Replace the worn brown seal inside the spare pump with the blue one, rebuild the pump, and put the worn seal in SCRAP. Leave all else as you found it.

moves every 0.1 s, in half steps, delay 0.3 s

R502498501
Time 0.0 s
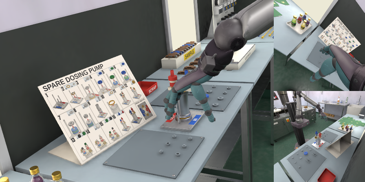C520 R522597451500600500411500546096t515488623i521606624m504606625r487607622l472604602e625503432

hold
R502492501e500492500
R502484501e500484500
R503472502e500474500
R503464502e499464497
R503454502e499454497
R502446501e499448497
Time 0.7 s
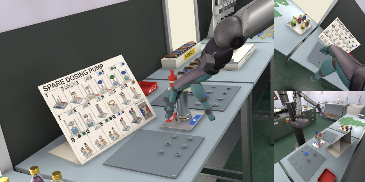C520 R522595451500600500411500546096t515488623i521606624m504606625r487607622l472604602e625501432

R502438501e503444502
R502432501e506442506
R502432501e506442506
R502438501e503444502
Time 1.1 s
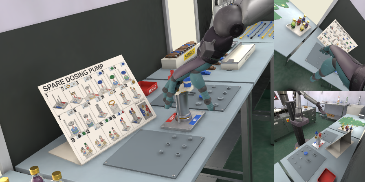C520 R522587451500600500411500546096t515488623i521606624m504606625r487607622l472604602e626493432

R502444501e499446497
R502446501e499446497
R502444501e500446500
R503446502e500446500
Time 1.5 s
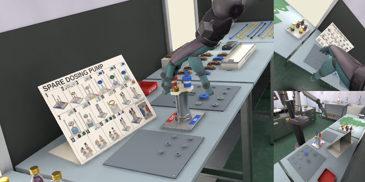C520 R522577451500600500411500546096t515488623i521606624m504606625r487607622l472604602e626484433

R503444502e500446500
R503444502e500446500
R502446501e498446499
R502446501e498446499
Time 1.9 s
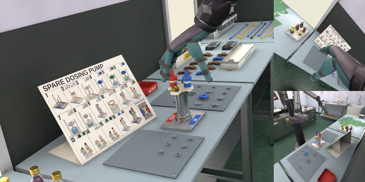C520 R522568451500600500411500546096t515488623i521606624m504606625r487607622l472604602e626475433

R502444501e500446500
R502446501e499446497
R503444502e501446498
R503444502e501446498
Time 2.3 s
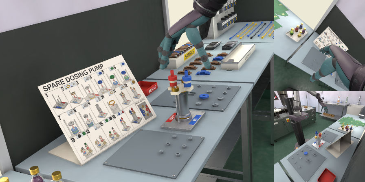C520 R522559451500600500411500546096t515488623i521606624m504606625r487607622l472604602e626467433

R503444502e500446500
R502446501e498446499
R502444501e500446500
R502444501e500446500
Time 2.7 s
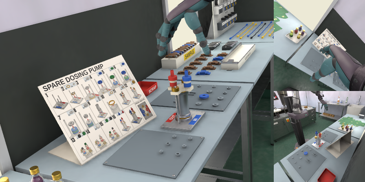C520 R522550451500600500411500546096t515488623i521606624m504606625r487607622l472604602e626458433

R503446502e501446498
R503444502e501446498
R503446502e499446497
R502446501e498446499
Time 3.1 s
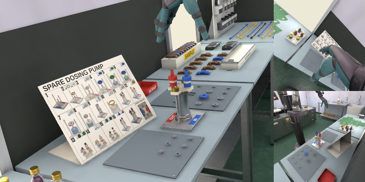C520 R522543451500600500411500546096t515488623i521606624m504606625r487607622l472604602e626451433

R502446501e498446499
R502446501e498446499
R502444501e501446498
R504444500e501446498
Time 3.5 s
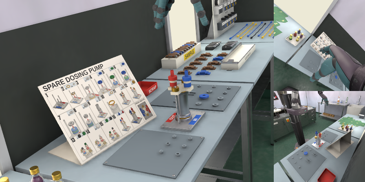C520 R522533451500600500411500546096t515488623i521606624m504606625r487607622l472604602e626440433

R504444500e501446498
R503446502e498446499
R503444502e498446499
R503446502e498446499
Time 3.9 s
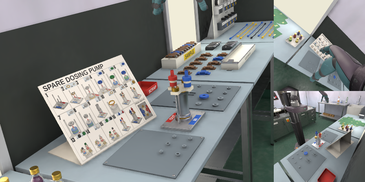C520 R522525451500600500411500546096t515488623i521606624m504606625r487607622l472604602e626434433

R502450501e498446496
R502458501e492448493
R502468501e494460494
R503478502e496474495
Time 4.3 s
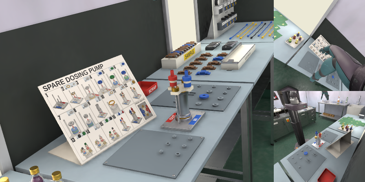C520 R522516451500600500411500546096t515488623i521606624m504606625r487607622l472604602e626423432

hold
R503492502
hold
hold
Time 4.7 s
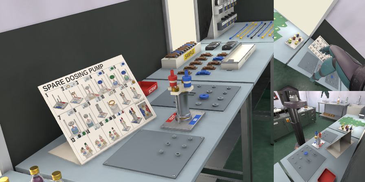C520 R522512451500600500411500546096t515488623i521606624m504606625r487607622l472604602e625418432

B501499500
B507494499
B517485497
B528475495
B536468493
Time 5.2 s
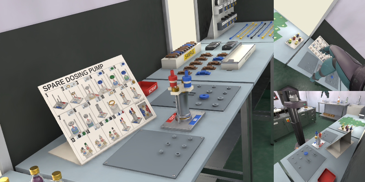C520 R522512451500600500411500546096t515488623i521606624m504606625r487607622l472604602e625418433

B542463493
B543461493
B541463493
B536468493
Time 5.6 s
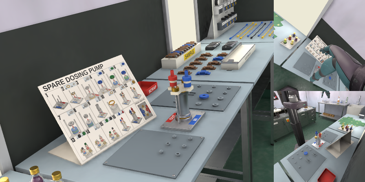C520 R516511470500600500412500548096t515488623i521606624m504606625r487607622l472604602e618417452

B528475495
B518484497
hold
hold
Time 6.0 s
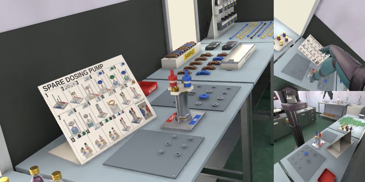C520 R508512495500600500413500550096t515488623i521606624m504606625r487607622l472604602e610418473

hold
hold
hold
hold
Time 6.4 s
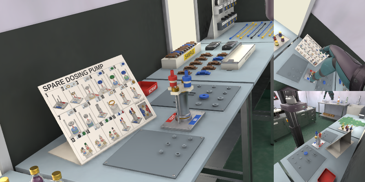C520 R507512498500600500413500550096t515488623i521606624m504606625r487607622l472604602e610417475

hold
hold
hold
Rm500499500
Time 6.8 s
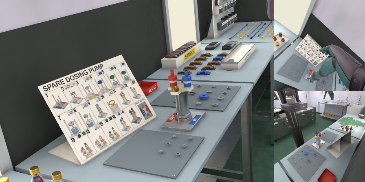C520 R507512498500600500413500550096t515488623i521606624m504606625r487607622l472604602e609417475

Ri498500500m500485500r500492501l500499501
Ri496500500m500453485r500462496l502480507
Ri495500500m501445465r502438471l505448498
Rm502460454r502448450l507438471
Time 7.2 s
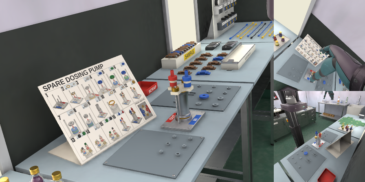C520 R507512498500600500413500550096t515488623i521606624m504605625r487606622l472604602e609418475

Ri498500500m502484465r503476452l505461452
Rr501496474l502488464
Rl500501484
Rr500500498
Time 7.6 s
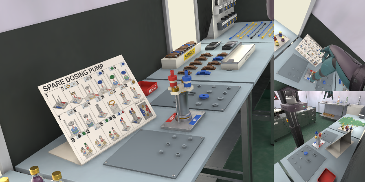C520 R507512498500600500413500550072t515488623i516604624m505546584r490541582l478542588e609418475

R503500504r500500499l500501497
R502502505l500500498
R500506509499502502500
R497510514501502503500
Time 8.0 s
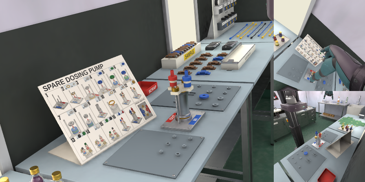C520 R507512498500600500413500550072t515488623i515606624m506544574r490540567l478539561e609418475

R493516521500504504500
R490524526502506505500
R488532534502508505500
R487540541501508507500e457512490
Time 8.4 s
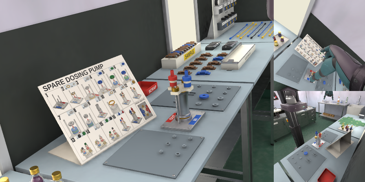C520 R506513500499600500414499551072t515488623i515606624m506544574r490540566l478539560e608418474

R487546550501510507500e450514496
R489554558501510507500
R490562565500512509500
R493570571500514509500
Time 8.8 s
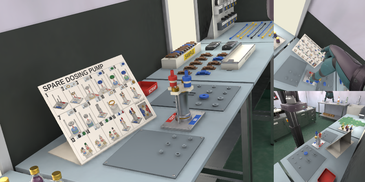C520 R504518505496600501416496554072t515488623i515606624m506544574r490540566l478539560e603420472

R499578577498516508500
R507584583496516507500
R515588590495518509500
R522592594494520511500
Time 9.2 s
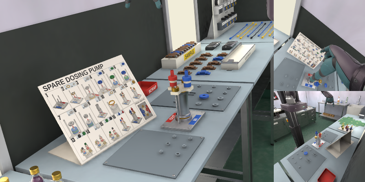C520 R501530516492600501421493561072t515488623i515606624m506544574r490540566l478539560e590424472

R532596595492522510500
R542598594491524509500
R552600592490526510500
R560598587489526512500
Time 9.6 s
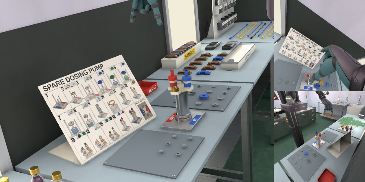C520 R503543529488599500427491568072t515488623i515606624m506544574r490540566l478539560e580427477

R567594582489528512500e428548595
R572590576487530511500e438548605
R576584569486532513500e449548614
R580578562486532513500e461550618
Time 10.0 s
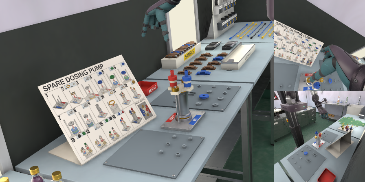C520 R512561545481598496439492579072t515488623i515606624m506544574r490540566l478539560e563436492

R580572553487532516500e472550619
R580564546487532516500e481548617
R576556539489532517500e492546614
R571548532490530515500e501544610
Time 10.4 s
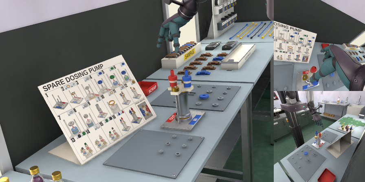C520 R523574555473596492454494589072t515488623i515606624m506544574r490540566l478539560e555443510

R567540527490530515500e510542603
R561534522492528514500e514538596
R555528516493526512500e518536585
R548522512494522511500e519532574
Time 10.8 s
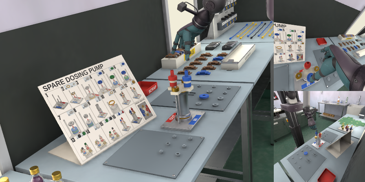C520 R534583561464593492471497596072t515488623i515606624m506544574r490540566l478539560e555451528

R540516510494520511500e520526563
R534512509495516509500e520522552
R526510507496512507500e516518541
R519506503497508505500e511514529
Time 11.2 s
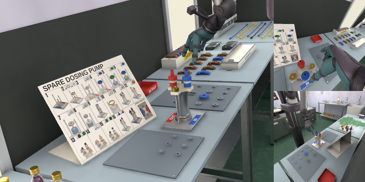C520 R541587563458590494483499598072t515488623i515606624m506544574r490540566l478539560e557455538

R513504500e507508517
R507500499e503504506
R504500500500502500500e501502503
hold
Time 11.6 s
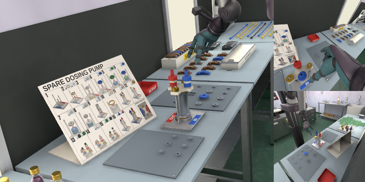C520 R545588565454588495490500599072t515488623i515606624m506544574r490540566l478539560e560458546

hold
hold
hold
hold
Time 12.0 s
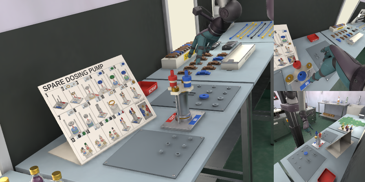C520 R545588565454588495491500600072t515488623i515606624m506544574r490540566l478539560e560458547

R503498499
R504498497
hold
hold
R503498499
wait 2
R500506500t500510502i500490502
R496514500t500512501i500489501
R489522499t500513501i500486501
R486528497t500510500i500488500
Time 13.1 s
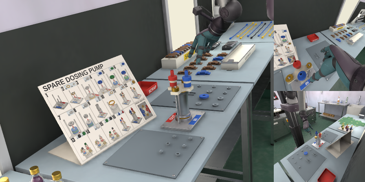C520 R545588564454588495491500600072t515488623i515606624m506544574r490540566l478539560e560458547

R483530498t500511500i500488500
R484532496t500511500i500489500
R483534498t500510500i500488500
R483534498502502501500t500510500i500495500
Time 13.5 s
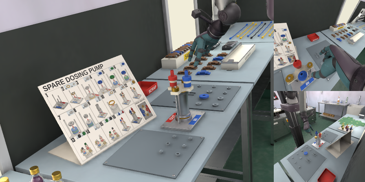C520 R543592564454588495491500600046t515504625i515587626m506544574r490540566l478539560e557463547

R483534498t500509500i500495500
R484534496t500500499i500496499
R483532498499500502500t500503499i500490499m500500498r500500498l501500498
R486528497t500501500i500498500m499500500r500500499l501500500
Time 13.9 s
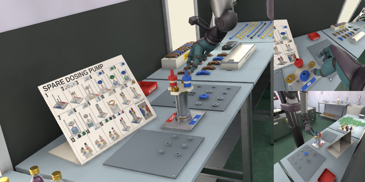C520 R540597564453588496491500600027t515517625i515575626m506544574r490540566l478539560e554469547

R489522499t500508499i500496499m500500499r500500499l501500499
R494518499t500501500i500501500m500500501r500500501l500500501
R494512499i500503500
R496510498t500498501
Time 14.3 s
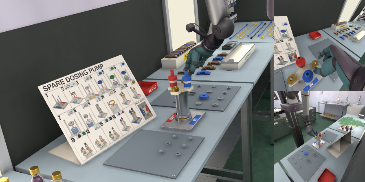C520 R537603563453588496491500600021t515520624i516569625m506544574r490540565l479539559e552473547

R496510498
R497510501
R496508500
R497508501t500506500i499497501
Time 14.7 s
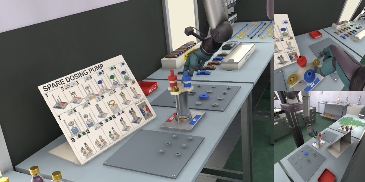C520 R536605563453588496491500600021t515521624i516572625m506544574r490540566l479539559e552476547

R498508499
Rt500506500i500496500
R501504498t500501499
Rt500505499i501493499m500500499r500500499l500500499
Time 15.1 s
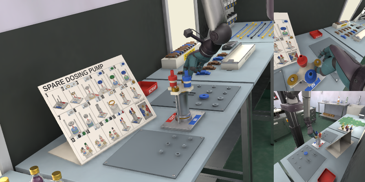C520 R535606563453588496491500600018t515524625i515571626m506544574r490540566l479539559e551477547

R500500500t500510497i501489497m500500497r500500497l500500498
Rt501514496i502486496l501500497
Rm500500497r500500497
Rm500500497r500500497l501501497
